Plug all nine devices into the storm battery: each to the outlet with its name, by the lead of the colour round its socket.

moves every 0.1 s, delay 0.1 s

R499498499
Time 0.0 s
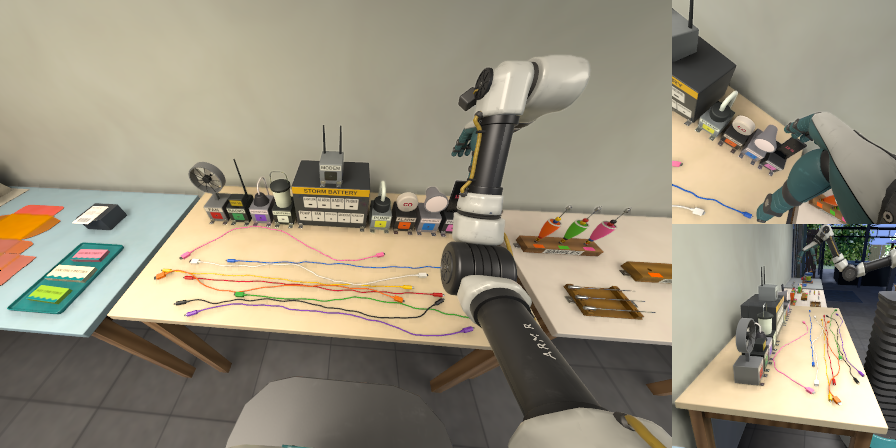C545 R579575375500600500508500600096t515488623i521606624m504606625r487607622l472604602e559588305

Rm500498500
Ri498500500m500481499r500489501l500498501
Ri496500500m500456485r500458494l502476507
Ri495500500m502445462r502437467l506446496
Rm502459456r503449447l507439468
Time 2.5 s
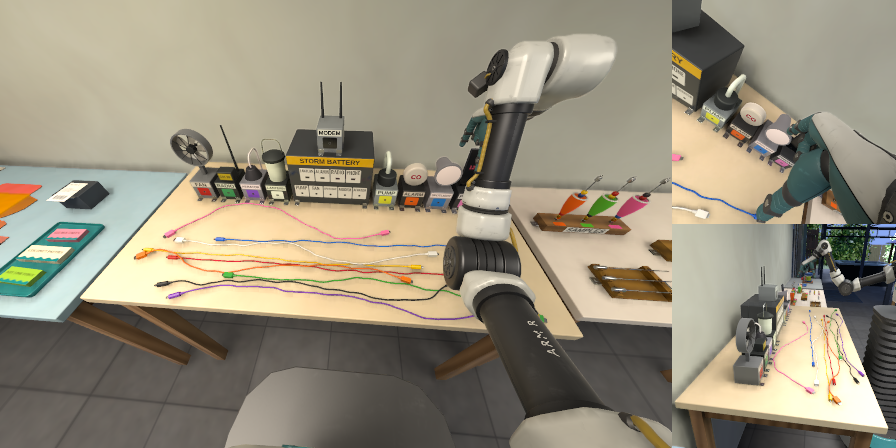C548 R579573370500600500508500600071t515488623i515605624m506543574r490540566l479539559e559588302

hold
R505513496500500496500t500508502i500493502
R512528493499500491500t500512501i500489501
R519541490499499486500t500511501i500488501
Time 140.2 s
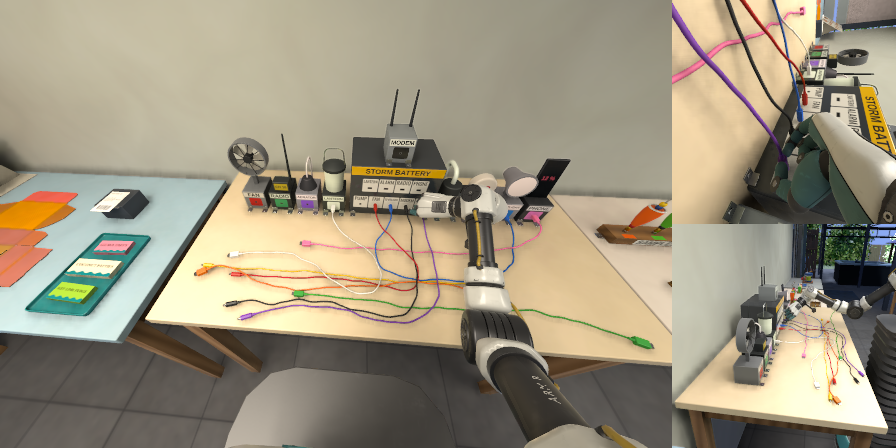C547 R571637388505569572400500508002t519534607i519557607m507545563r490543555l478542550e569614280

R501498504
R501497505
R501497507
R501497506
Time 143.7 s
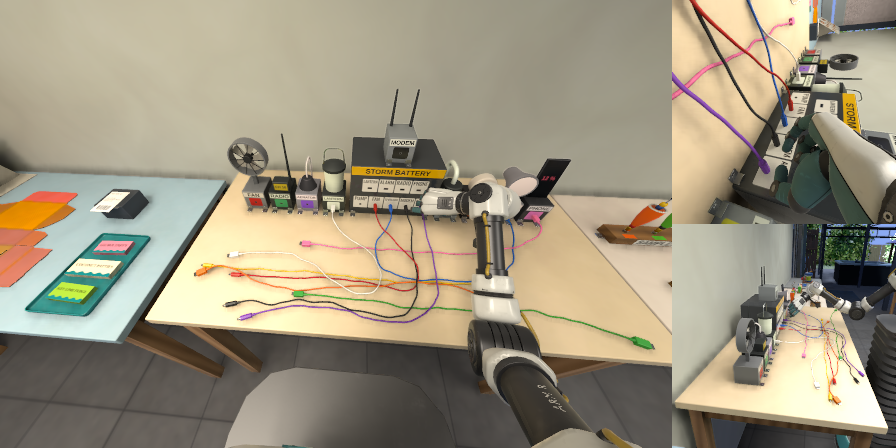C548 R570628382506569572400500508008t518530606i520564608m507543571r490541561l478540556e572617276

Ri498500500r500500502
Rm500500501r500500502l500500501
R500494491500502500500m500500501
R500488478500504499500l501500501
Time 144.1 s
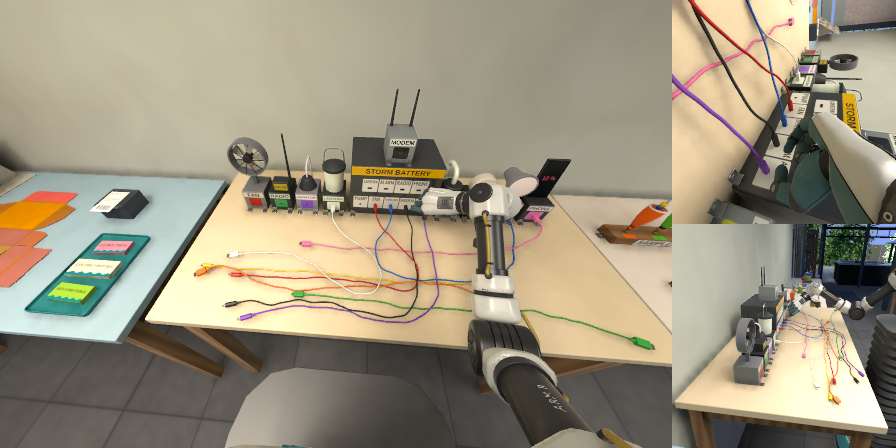C548 R570628382505569572400500508008t518530606i518564608m506543573r490541564l478540558e572616276

R504486466500509499500r500499501
R509490463500515500500
R514496466500519500500r500499501l500499501
R515500471500521500500
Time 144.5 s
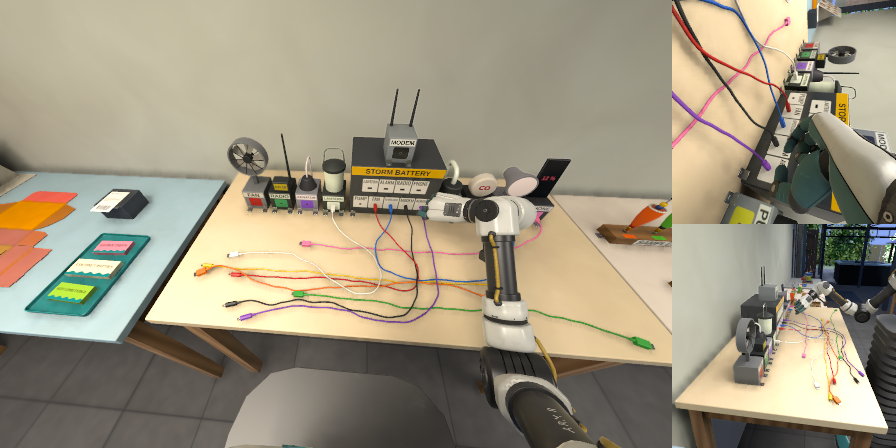C548 R573625370516569570403500522008t518530606i518564608m506543574r490541565l479540559e575622265

R514501475500521500500
R514502477500521500500
R514502478501521500500
R513502479501521499500
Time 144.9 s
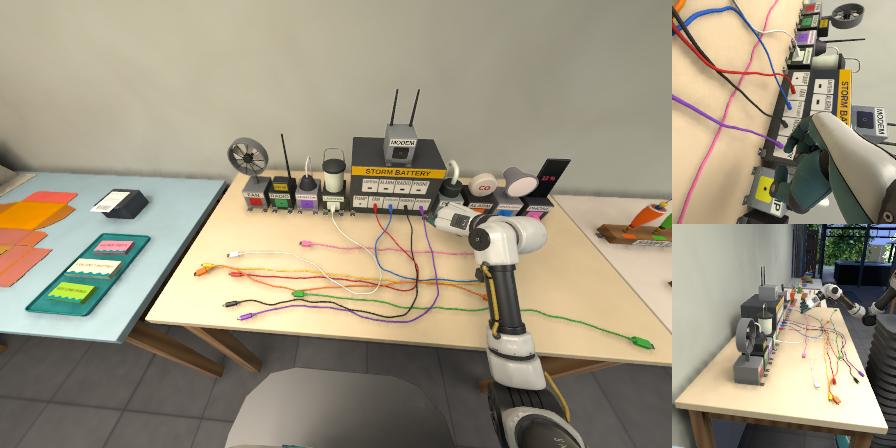C548 R580626361535569563412500548008t518530606i518564608m506543574r490540566l478539559e576627253

R513502479500521499500
R512501480500521499500
R513501481500521500500
R512502481500521500500
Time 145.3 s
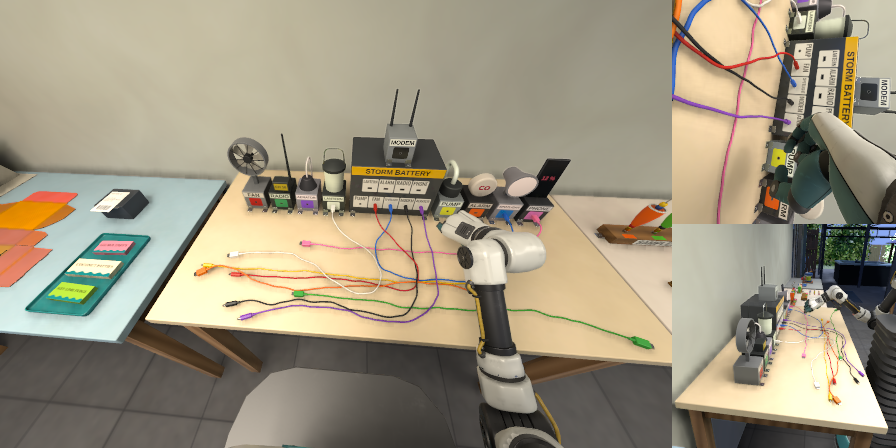C548 R586627353551569552429500570008t518530606i518564608m506543574r490540566l478539559e571631246

R513502481500521499500
R513502481500521499500
R513502481500522499500
R514502481500522499500
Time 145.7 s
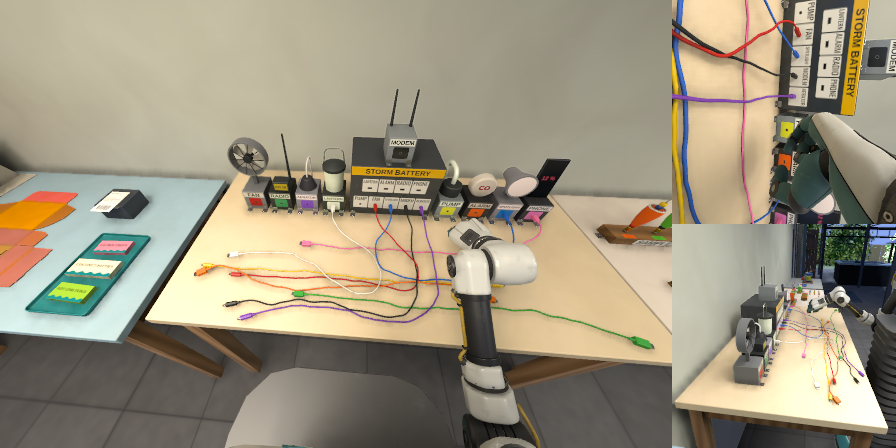C548 R592628345563569536451499587008t518530606i518564608m506543574r490540566l478539559e564634242

R514502480500521499500
R516502479500521500500
R517503478500521500500
R518503476500521499500
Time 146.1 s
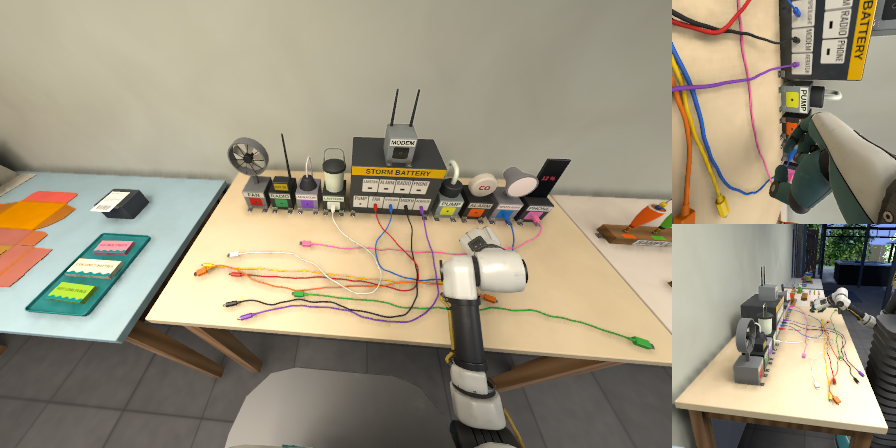C548 R599629336571569517477499597008t518530606i518564608m506543574r490540566l478539559e559636240

R519503474499520499500
R521503472499519499500
R518502476500515500500
R510500486500509500500
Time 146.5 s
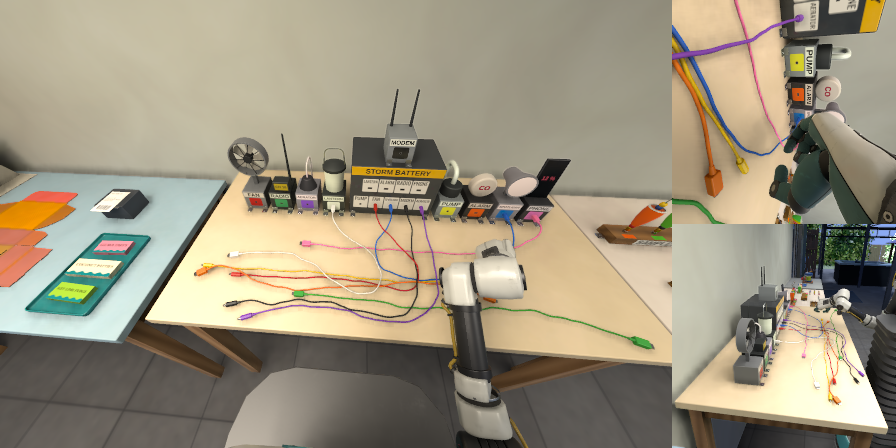C548 R607631326573568498503500600008t518530606i518564608m506543574r490540566l478539559e560636237

hold
hold
hold
R499499500
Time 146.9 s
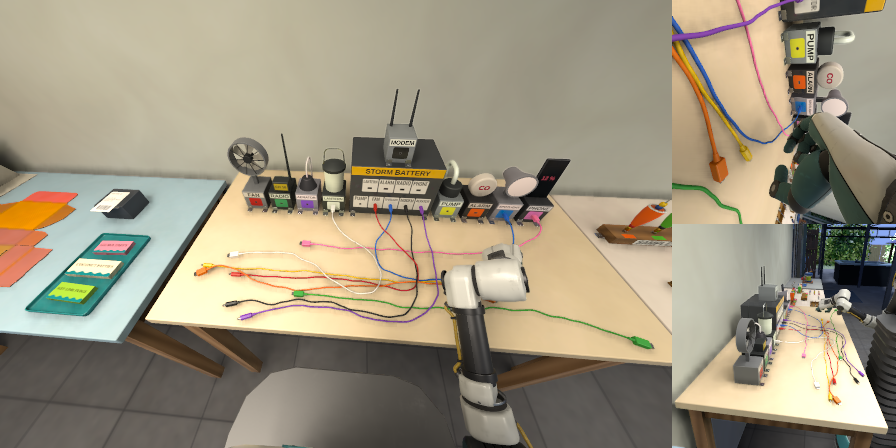C547 R608631323573569494508500600008t518530606i518564608m506543574r490540566l478539559e562636235

hold
R500506500
R501519500
R502530499
R502533499
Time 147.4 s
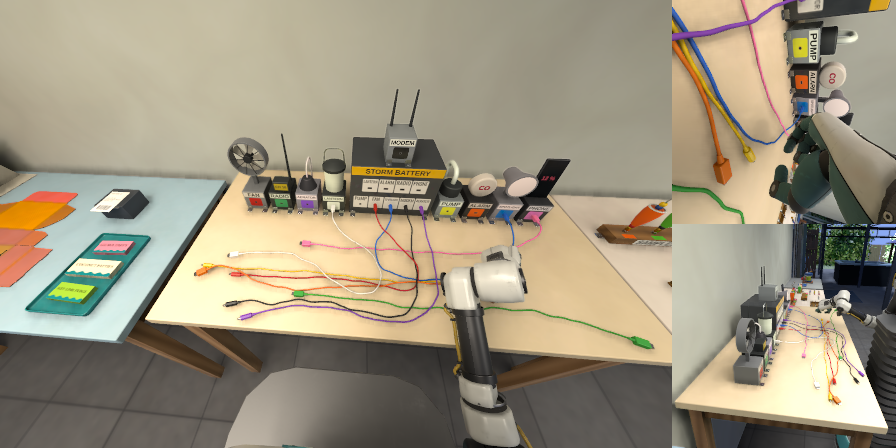C547 R608634323573569494508500600008t518530606i518564608m506543574r490540566l478539559e562636234

R500528500
R499522500
R499513500
hold
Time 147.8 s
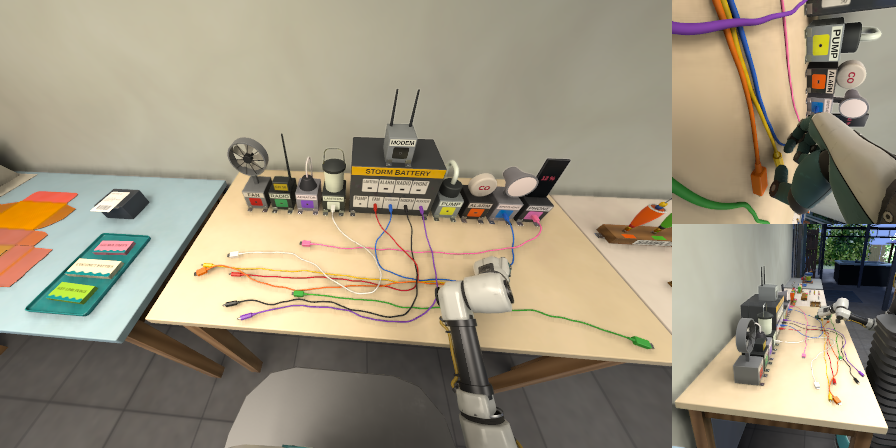C547 R609646323573569494508500600008t518530606i518564608m506543574r490540566l478539559e561636229

R499501499
hold
Rt501505500i501495500
hold
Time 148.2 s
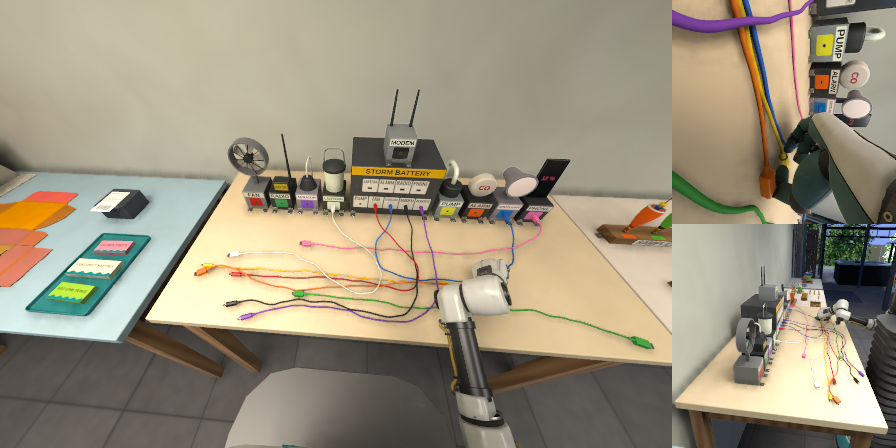C547 R609648323573568494508500600008t517530606i518564608m506543574r490540566l478539559e561636228

hold
Ri500495500
Ri500495500
Rt501497500i500499500
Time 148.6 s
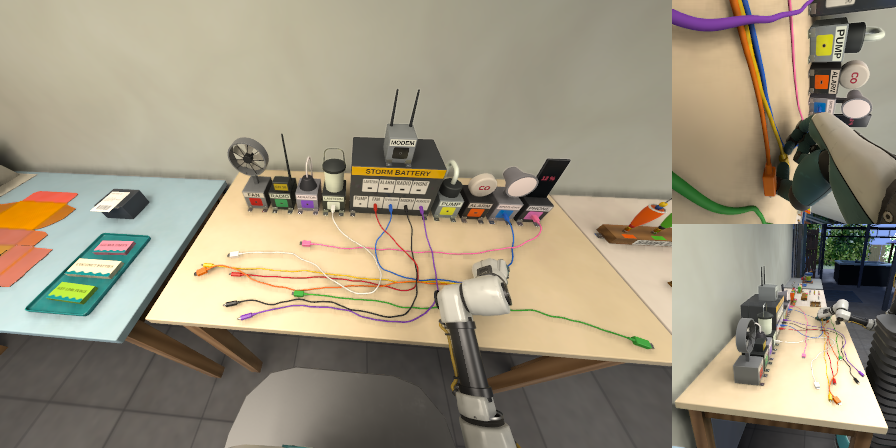C547 R609647323573569494508500600002t517535606i518560608m506543574r490540566l478539559e561636228

Rt501506496i501492495m500500499r500500499l500500499
Rt502515492i503485491m500500497r500500497l501500497
Rt503520488i504481487
Rt503519489i504481488m500500497r500500497l501501497
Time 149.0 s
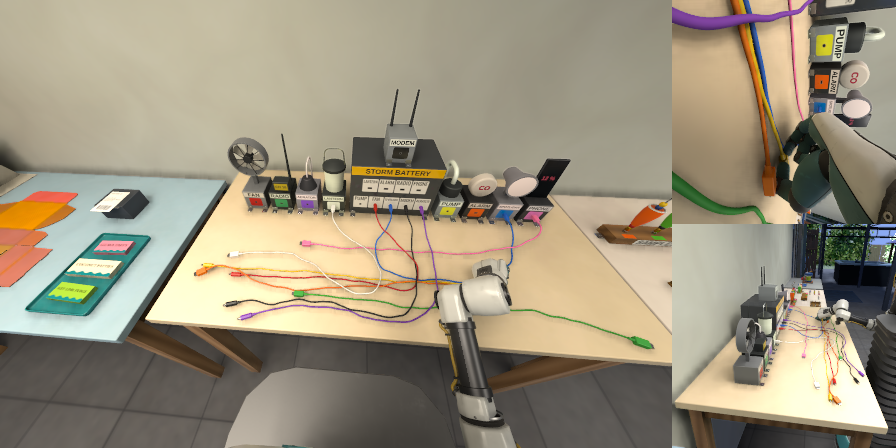C547 R609648323573569494508500600001t517535605i518558607m506543573r490540565l479539558e561636228

Rt503519488m500500497r500500497l501501498
Rm500500497l500500498
Rt503520488i504480487m500500497r500500497l500500498
Rm500500497l500500498
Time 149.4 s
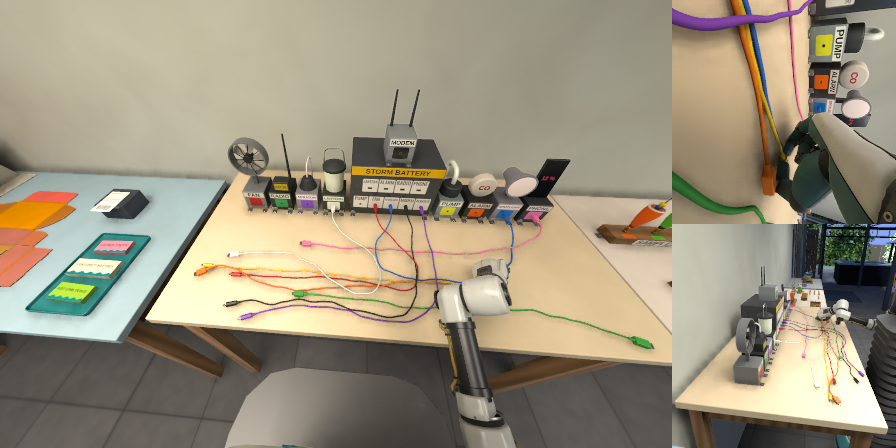C547 R609647323573568494508500600001t517535606i519558608m506543569r490540561l479540555e561636228

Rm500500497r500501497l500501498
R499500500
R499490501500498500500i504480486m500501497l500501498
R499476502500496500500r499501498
